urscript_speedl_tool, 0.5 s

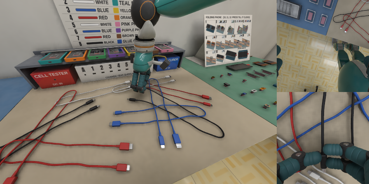R 16 224 297, 0 100 0, -43 0 -90, 3, tips 0 -11 128, 12 8 129, -12 11 130. L -406 -238 -60, 0 100 0, 85 0 53, 126, tips 0 75 145, 12 -74 147, -12 -74 147. Base. Head -32 39. Camera 253, 0 63 78, 100 0 0

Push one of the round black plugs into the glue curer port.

speedl(in_tool([0.001, 0.000, -0.034, -0.01, 0.01, 0.00]), a=5) # right
rq_move(255) # right
set_thumb([0.000, 0.000, 0.000]) # right
set_index([0.000, 0.000, 0.000]) # right
set_middle([0.000, 0.000, 0.000]) # right
speedl(in_tool([0.000, 0.000, 0.000, 0.00, 0.00, 0.00]), a=5) # left
rq_move(0) # left
set_thumb([0.000, 0.000, 0.000]) # left
set_index([0.000, 0.000, 0.000]) # left
set_middle([0.000, 0.000, 0.000]) # left
set_base([0.000, 0.000, 0.000])
set_head([0.00, 0.00])
